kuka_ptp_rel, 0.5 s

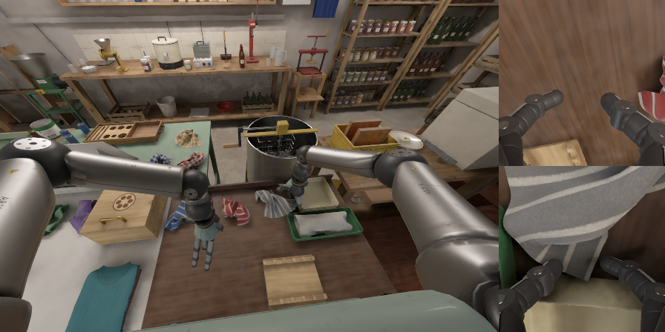R joints 75 34 -107 69 -62 -3 114, 575 -281 28, -1 -1 -100, 98 20 -1, 37, tips 0 -28 145, 23 101 130, 0 26 146, -23 99 132. L joints 89 26 -114 120 -69 -13 -19, 386 102 132, 0 0 -100, 94 -35 0, 36, tips 0 28 145, 23 -102 130, 0 -26 146, -23 -102 130. Torso joints 850. Base. Camera 136 -9 777, 68 -7 -73, -11 -99 0

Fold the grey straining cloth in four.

R: PTP_REL {A1 -0.82, A2 0.48, A3 0.01, A4 0.93, A5 1.72, A6 -1.72, A7 0.23}
R: GRIP(36.6)
L: PTP_REL {A1 -0.08, A2 -0.11, A3 -0.01, A4 -0.10, A5 0.03, A6 -0.04, A7 0.01}
